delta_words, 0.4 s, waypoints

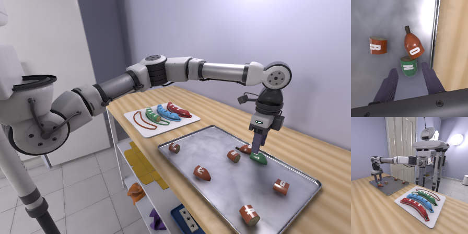R 261 318 443, -1 100 1, 69 0 73, 44. Base. Camera 379, -1 43 90, 100 2 0

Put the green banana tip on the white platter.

R right 2 down 33 near 2 cw 4 B500500500
